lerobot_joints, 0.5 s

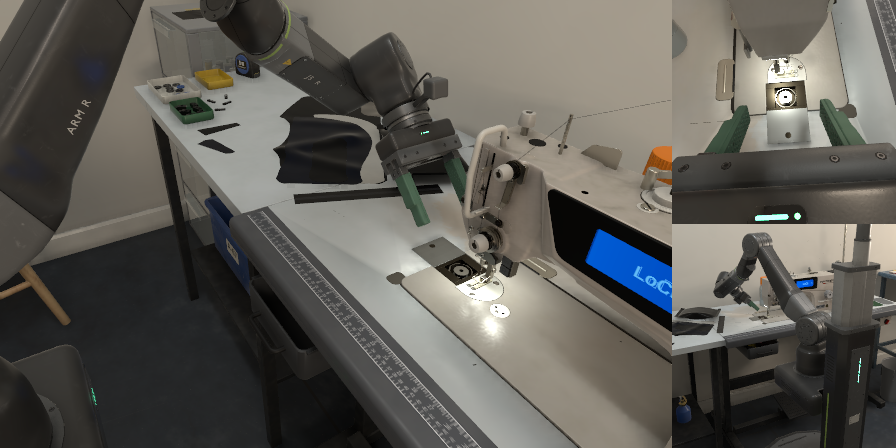R joints -18 54 70 -43 78 -53, 659 -7 74, 0 -71 -71, -100 0 0, 76. Torso joints 325. Camera 218 -411 434, 45 70 -56, 85 -53 2
{"j1.pos": -18.5, "j2.pos": 54.2, "j3.pos": 70.0, "j4.pos": -43.3, "j5.pos": 77.7, "j6.pos": -53.4, "grip.pos": 69, "t1.pos": 325.3}

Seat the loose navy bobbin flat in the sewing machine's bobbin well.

{"j1.pos": -20.3, "j2.pos": 53.1, "j3.pos": 67.5, "j4.pos": -42.0, "j5.pos": 81.5, "j6.pos": -54.8, "grip.pos": 73, "t1.pos": 325.2}
